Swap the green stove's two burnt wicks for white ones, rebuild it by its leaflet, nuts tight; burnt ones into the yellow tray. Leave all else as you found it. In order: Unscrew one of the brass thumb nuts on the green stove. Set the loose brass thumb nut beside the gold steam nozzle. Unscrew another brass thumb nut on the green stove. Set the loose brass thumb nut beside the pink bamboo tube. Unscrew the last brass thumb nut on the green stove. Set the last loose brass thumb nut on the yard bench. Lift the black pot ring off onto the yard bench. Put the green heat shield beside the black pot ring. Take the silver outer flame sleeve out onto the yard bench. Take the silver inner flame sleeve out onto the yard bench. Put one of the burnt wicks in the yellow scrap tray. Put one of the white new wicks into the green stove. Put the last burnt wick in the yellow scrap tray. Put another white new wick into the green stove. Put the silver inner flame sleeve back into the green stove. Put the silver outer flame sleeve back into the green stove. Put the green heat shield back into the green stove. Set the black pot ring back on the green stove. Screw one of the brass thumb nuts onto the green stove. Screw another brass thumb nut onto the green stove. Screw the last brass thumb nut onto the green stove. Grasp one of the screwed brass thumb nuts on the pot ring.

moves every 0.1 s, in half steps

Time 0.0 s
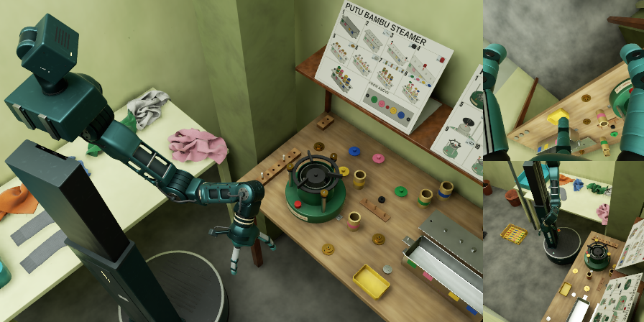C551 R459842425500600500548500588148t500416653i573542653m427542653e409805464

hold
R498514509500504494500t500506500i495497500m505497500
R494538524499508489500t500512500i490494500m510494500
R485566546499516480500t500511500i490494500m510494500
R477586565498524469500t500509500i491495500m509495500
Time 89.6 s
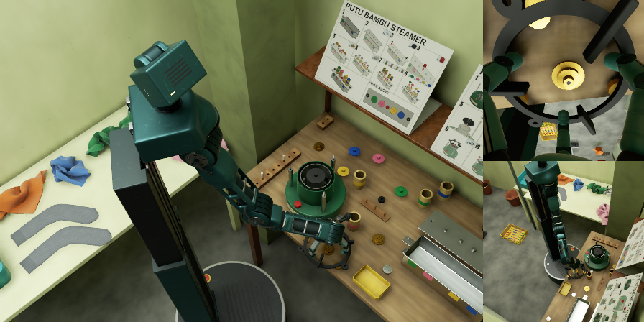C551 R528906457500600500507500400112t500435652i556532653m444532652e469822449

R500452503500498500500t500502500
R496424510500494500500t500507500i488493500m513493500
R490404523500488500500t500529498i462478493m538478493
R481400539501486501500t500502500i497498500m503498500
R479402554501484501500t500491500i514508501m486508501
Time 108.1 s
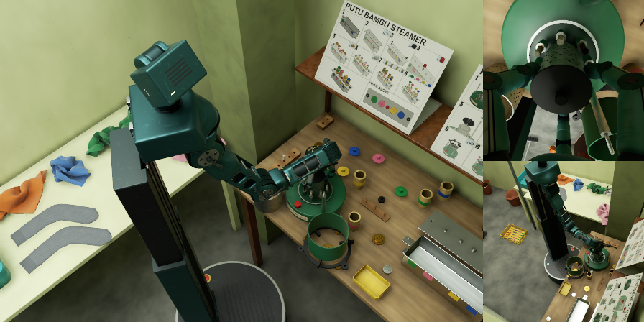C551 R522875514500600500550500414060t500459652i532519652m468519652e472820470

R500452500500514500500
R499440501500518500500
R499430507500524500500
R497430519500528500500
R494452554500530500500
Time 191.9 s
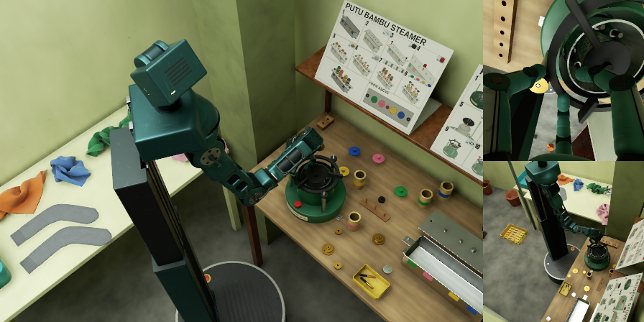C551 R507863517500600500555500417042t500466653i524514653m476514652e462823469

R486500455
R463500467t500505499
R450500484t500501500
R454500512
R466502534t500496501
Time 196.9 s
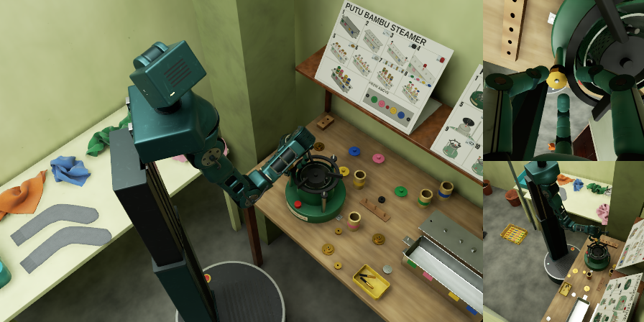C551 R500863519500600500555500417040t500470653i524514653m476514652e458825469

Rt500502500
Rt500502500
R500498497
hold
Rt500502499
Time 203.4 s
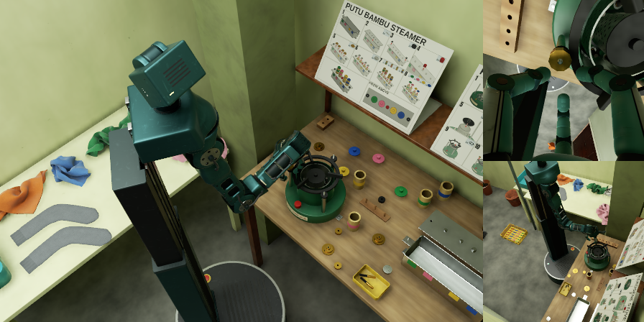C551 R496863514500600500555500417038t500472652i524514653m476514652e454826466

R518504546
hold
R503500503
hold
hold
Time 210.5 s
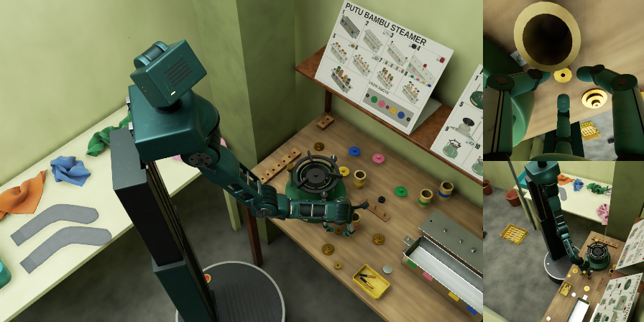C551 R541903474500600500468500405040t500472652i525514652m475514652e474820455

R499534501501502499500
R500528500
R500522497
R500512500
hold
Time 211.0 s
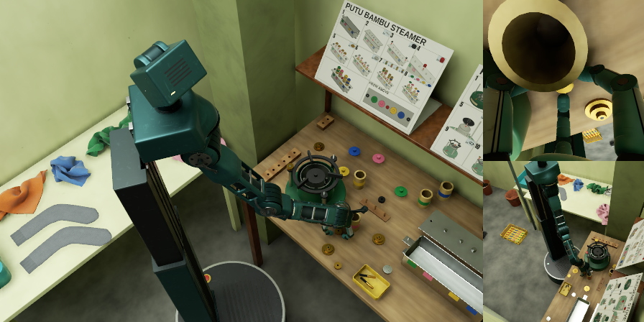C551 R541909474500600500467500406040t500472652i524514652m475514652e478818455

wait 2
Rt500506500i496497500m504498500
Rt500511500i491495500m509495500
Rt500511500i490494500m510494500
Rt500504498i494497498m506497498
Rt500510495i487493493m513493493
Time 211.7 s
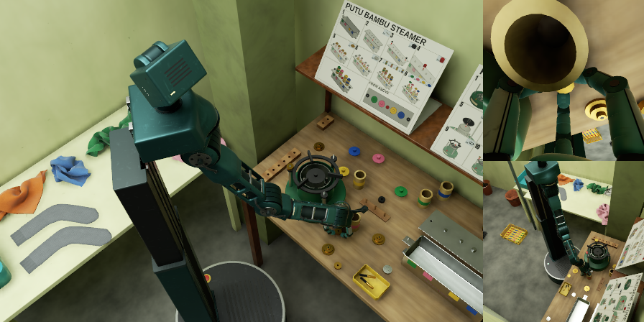C551 R541909474500600500467500406024t500481653i518510653m482511653e477818455

Rt500516492i480489488m519489488
R501488501500498500500m519489489
R501468501500492500500
R500442506500486500500
R502412513500480500500
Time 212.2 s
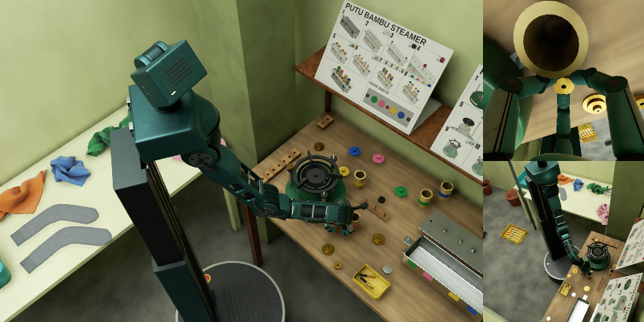C551 R541903474500600500472500404021t500483652i516509651m483510651e475820455

R506394524499474501500
R509388535499472501500
R511390545499470501500
R508392551501468501500
R505398558501462501500
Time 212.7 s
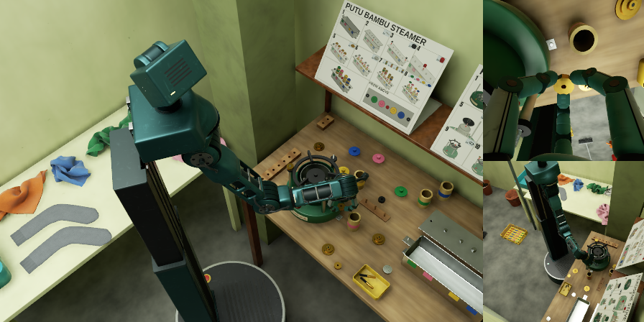C551 R543877482501600499494500400021t500483652i516509651m483510651e476819459

R498404568500454503500
R492416581499450501500
R491432594500448500500
R492450605501450501500
R495464614500452503500
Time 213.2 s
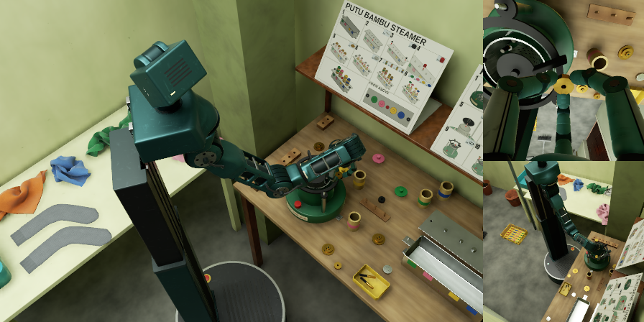C551 R541854505501600500540500408021t500483652i516509651m483510651e487811470

R498476613500452503500
R499484609500452500500
R498496587501456499500
R499510555503462500500
R499516526501474501500
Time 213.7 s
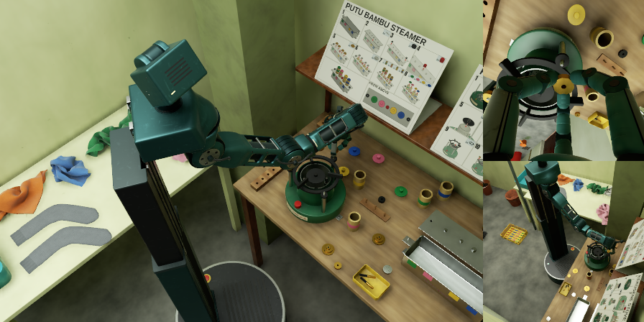C551 R541852530500600500573500432021t500483652i516509651m483510651e496796486

R499508507500488500500
R500502500501496499500
hold
hold
R499514501
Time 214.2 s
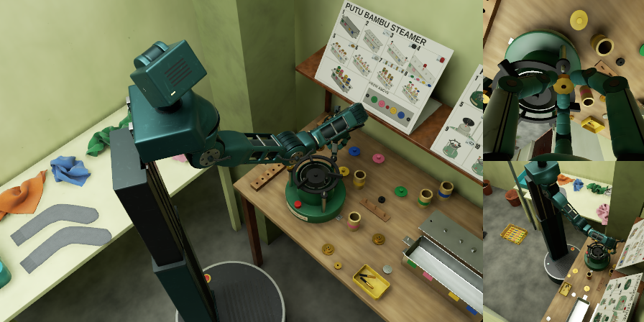C551 R541853531500600500577500436021t500483652i516509651m483510651e497795487

R499526501
R499530501
R500524500
R500520500
R500516500
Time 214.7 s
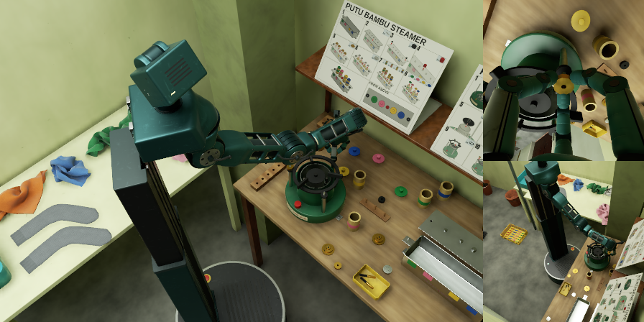C551 R541860531500600500577500436021t500483652i516509651m483510651e497794488

hold
R500502500
hold
hold
R500510500
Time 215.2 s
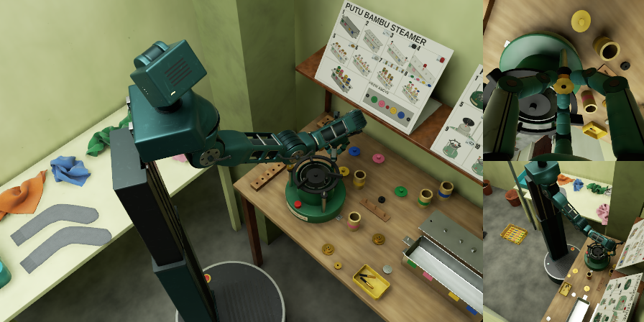C551 R541861531500600500577500436021t500483652i516509651m483510651e497794488

R500518500500504500500
R500514500500524500500
R501504501500548500500
R503502500500568500500
R501502499500578500500
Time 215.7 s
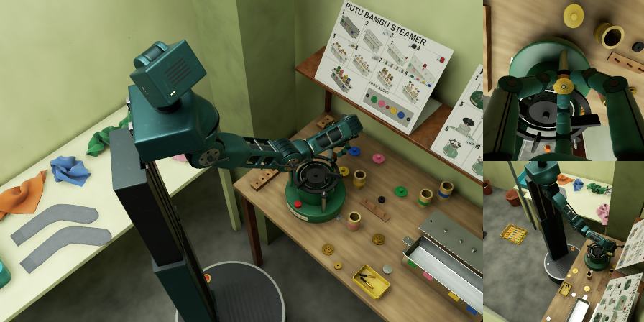C551 R541864531500600500555500416020t500483652i516509651m483510651e493800485

R501502499500584500500
R501502501500582500500
R500502500501574499500i482490490m519488489
R500500500501562499500
R500500500500538500500
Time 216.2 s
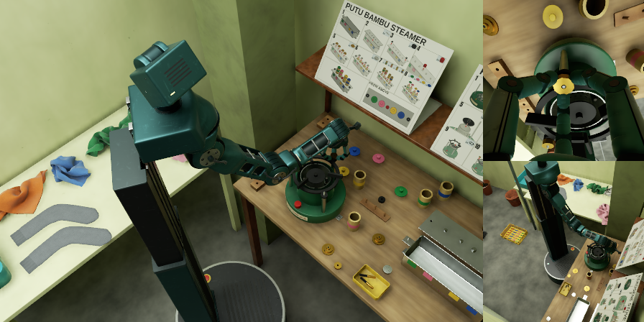C551 R541864531500600500489500401020t500483652i516509651m483510652e482811480

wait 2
Ri482490490m519488489
Rt500510495i486493493m514490492
Rt500504499i495497498m505497498
Rt500499500i501500500m499500500
R500498500t500499500
R501498499t500498500i501501500m499501500
R498498487t500498500i501501500m498501500
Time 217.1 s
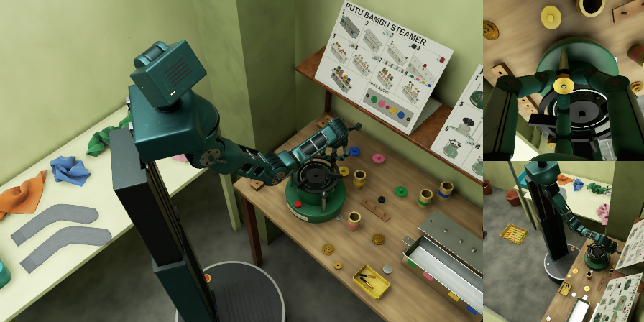C551 R541863531500600500483500401025t500481652i518510652m481511652e482811480

R497496476t500493500i505503500m495503500
R508498470t500492499m495503500
R521500468t500496498i505503500m497502500
R518500459
R502500453
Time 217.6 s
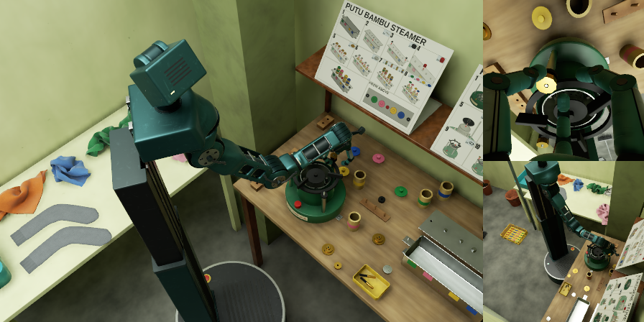C551 R543863525500600501483500401042t500466653i523513652m476514652e482812477

R479502460t500506499
R459502474t500508499
R449500500t500507499
R453500522
R477500541
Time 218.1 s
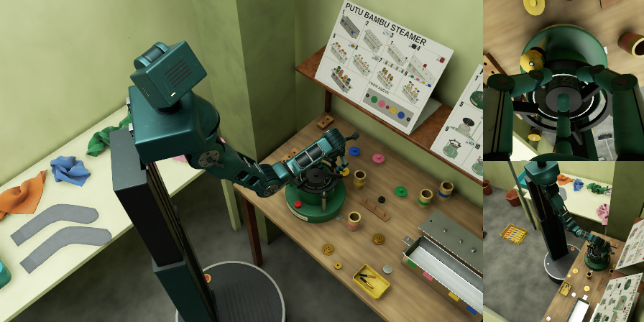C551 R536863520500600501483501401037t500475651i524514652m476514652e475817474

R501502547t500498501
R526502537t500497501
R542502522t500494502
R550500499t500494502
R543500476
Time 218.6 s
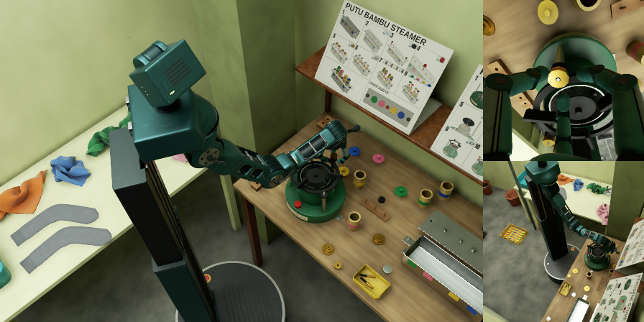C551 R539863528499600500484500401040t500470653i524514652m476514652e481812478

R522500458
R500498452t500503500
R475498462
R459500477t500506499
R450502501
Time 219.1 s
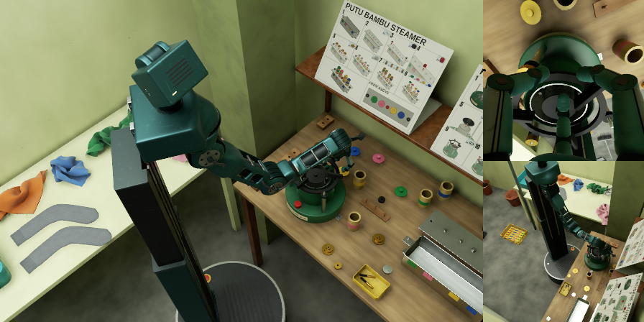C551 R541863518500600500482500402039t500472653i524514652m476514652e478816473

R457500524t500501499
R480500541
R501502547
R525502538t500496501
R542500525t500493502
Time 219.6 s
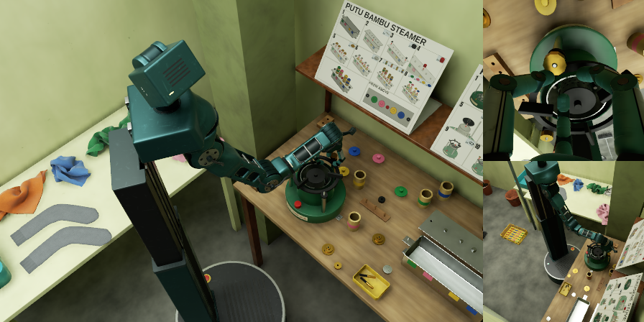C551 R536863527499600500484500401036t500477650i524514652m476514652e477815477

R551498500t500492503
R545500476
R523500459
R500498452t500503499
R475498462t500503499
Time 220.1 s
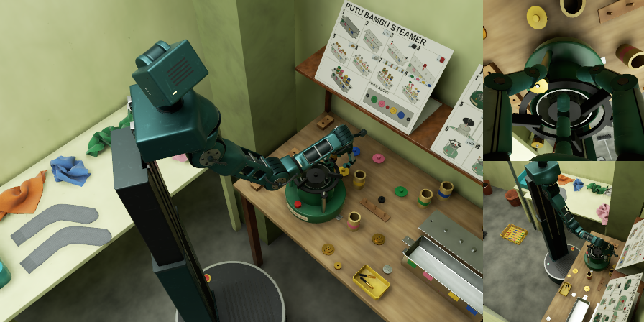C551 R544863521500600500483500401043t500466654i524514652m476514652e482813475

R459500477t500506498
R452502503t500505499
R459500525
R480500541
R501500547t500497501
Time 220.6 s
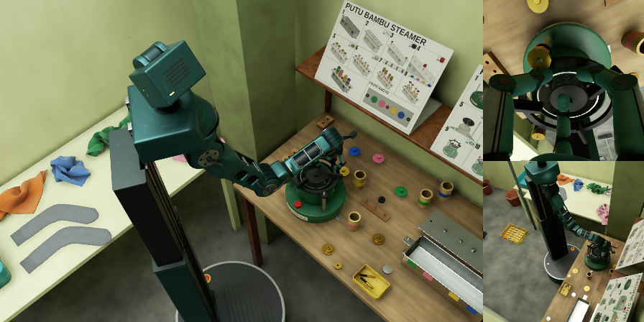C551 R535863522500600500483500401036t500476651i524514652m476514652e475817474

R525500538t500496501
R541500526t500493502
R552498501t500493502
R547500478
R523500459
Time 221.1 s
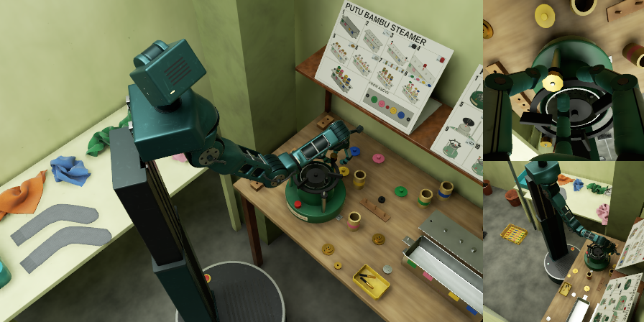C551 R542863527500600500484500401042t500468653i524514652m476514652e482812478

R499500450t500502499
R475498462t500503499
R459500477t500505498
R452500503t500505499
R459500525
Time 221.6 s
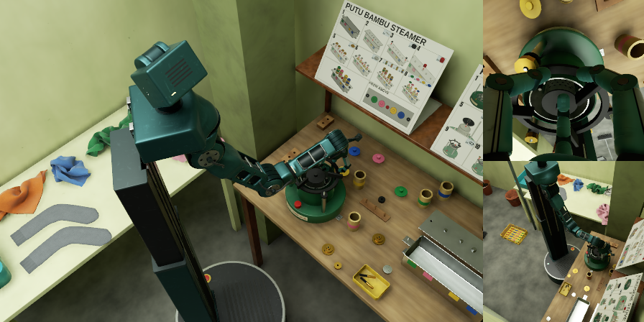C551 R538863519500600500483500401039t500473652i524514652m476514652e476817473

R480500541
R501502547
R525500538t500496501
R540498528t500493502
R537498512t500493502
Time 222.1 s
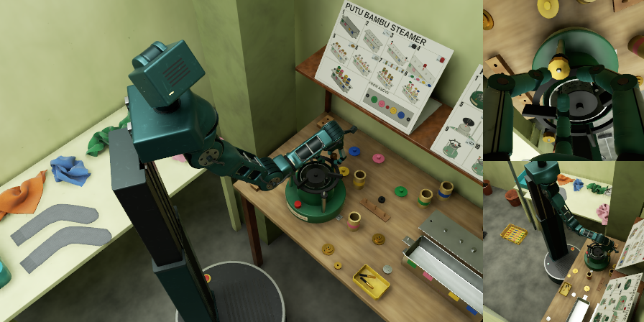C551 R536863527499600500484500401038t500474652i524514652m476514652e479814478

hold
Rt500501500
hold
hold
Rt500503499
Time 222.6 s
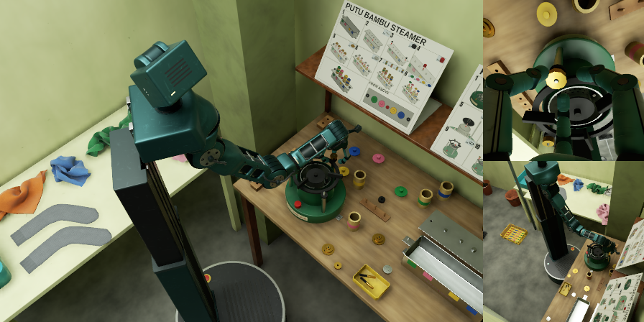C551 R540863528500600500483500401041t500469653i524514652m476514652e480813478

R499500501
Rt500503499
hold
hold
Rt500503499
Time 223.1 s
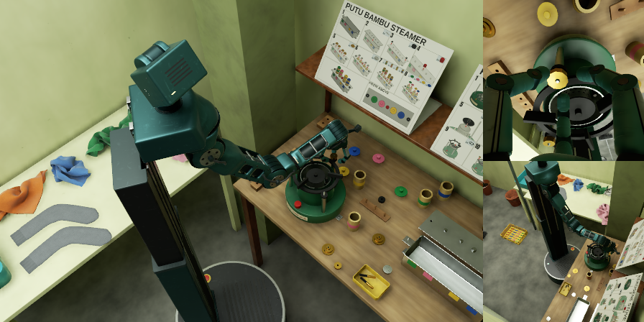C551 R540863528500600500483500401040t500471653i524514652m476514652e480813479

hold
R507500493
R520500480
R524500465
R513500453
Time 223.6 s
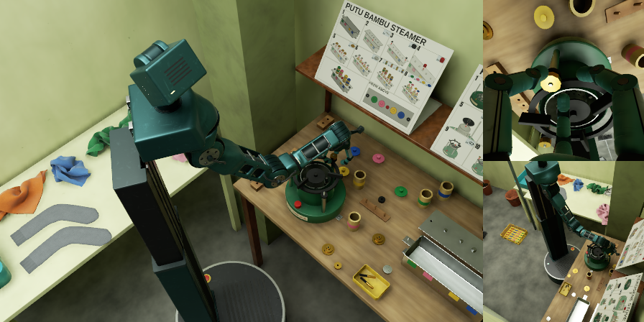C551 R543863526500600500483500401042t500468653i524514652m476514652e482812477

R489502452t500507498
R465500464t500508498
R453500487
R454500512t500501500
R471500533t500497501
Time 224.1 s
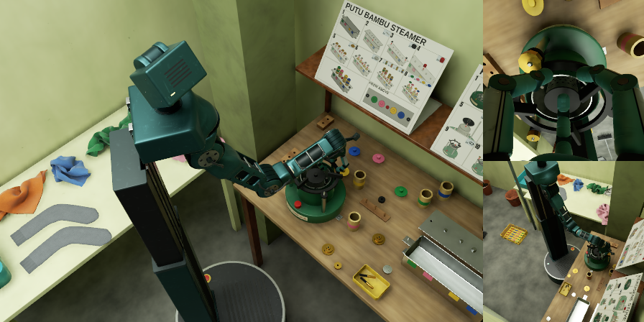C551 R538863519500600501483501401037t500475651i524514652m476514652e475817473

R494500543
R515502540t500497501
R533500529t500497501
R544498510t500495501
R547498486
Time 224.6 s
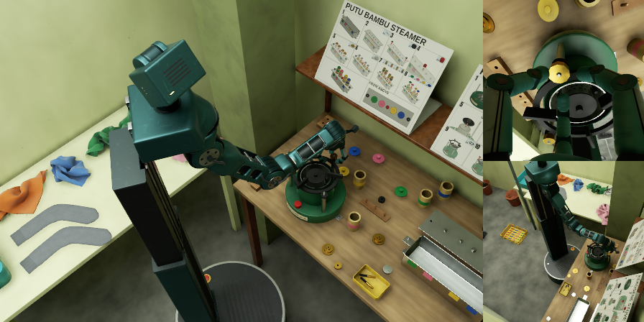C551 R539863528499600500484500401041t500469653i524514652m476514652e480813478

R535500467
R512500454t500503499
R488500454t500505499
R466500466t500506499
R453500487t500506499
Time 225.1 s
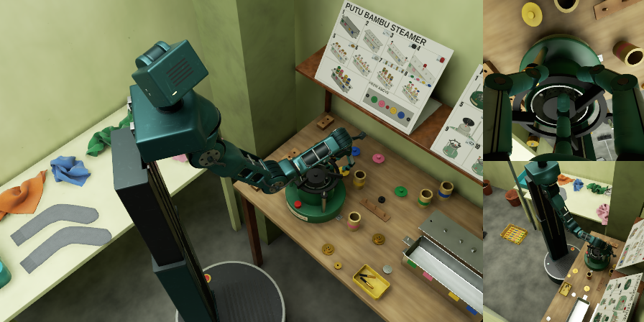C551 R542863519500600500483500402040t500471652i524514652m476514652e479815474

R451502513
R471500533
R492502544t500498500
R515500540
R534500531t500494502
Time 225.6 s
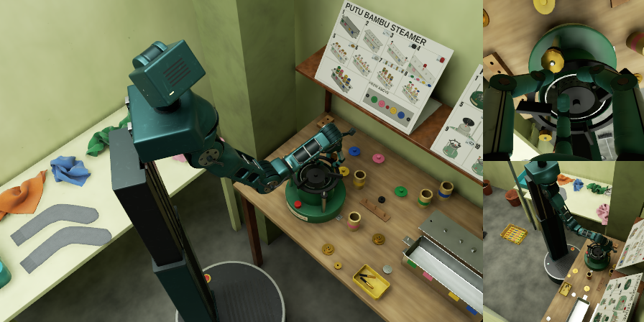C551 R535863526499600500484500401036t500476651i524514652m476514652e476816476

R546500512t500493502
R549500487
R535500467
R513500453t500502500
R487500451
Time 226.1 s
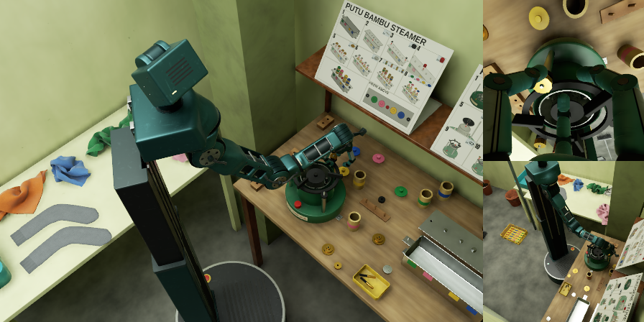C551 R544863523500600500483500401043t500467654i524514652m476514652e482813476

R464500459t500505499
R450500484t500505499
R444500517t500503499
R463500544t500501499
R489500560
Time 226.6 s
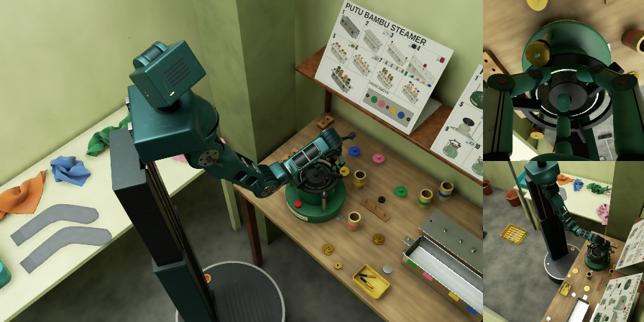C551 R534863522500600500483500401039t500473652i524514652m476514652e474818474

R517500550t500499500
R538500523500500500500
R547500496
R544498481
R531498466
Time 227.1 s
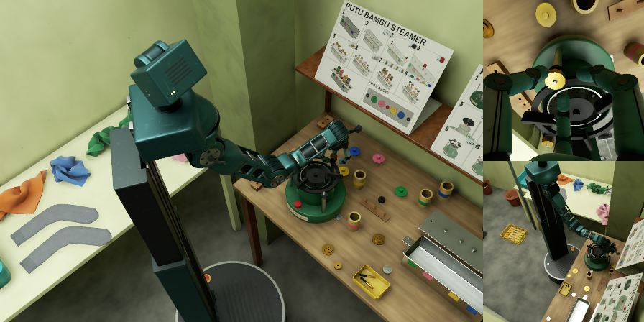C551 R542863527500600500483500401042t500468653i524514652m476514652e482812478

R512500454t500504499
R487502451t500505499
R464502457t500506499
R449500481t500505499
R444500514t500502500
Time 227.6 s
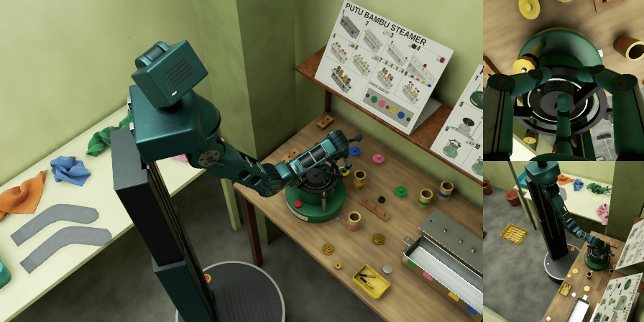C551 R539863517500600500483500401038t500473652i524514652m476514652e476817473

R461500543t500499500
R489502560t500498500
R518502551
R540500525
R547498496
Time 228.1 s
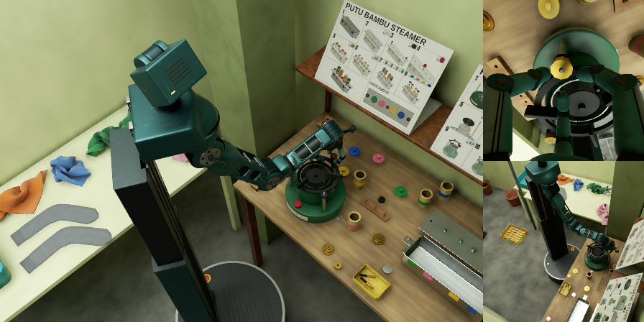C551 R537863529500600500483499401039t500472652i524514652m476514652e478814478

R543498479
R531500466
R512500454
R489502450t500505499
R464502457t500505499
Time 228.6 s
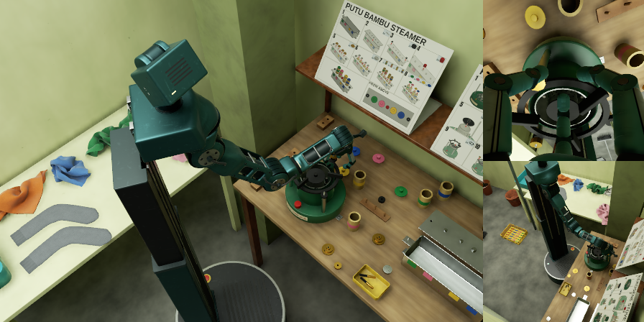C551 R544863522500600500483500401041t500469653i524514652m476514652e481814475

R448500483t500505499
R444500514t500501500
R461500543t500499500
R489502560
R519502557
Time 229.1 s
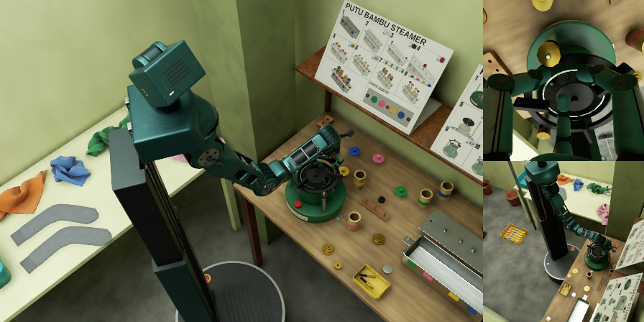C551 R534863525500600500483500401039t500473652i524514652m476514652e475817476

R543504542t500499500
R544504520
hold
R503500500
hold
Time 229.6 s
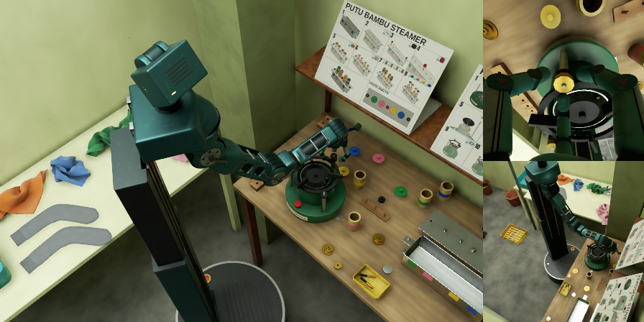C551 R541864531500600500483500401039t500472652i524514652m476514652e481812480

hold
R501500501500474500500
R501500501500446500500
R503500500500426500500
R501500499500416500500
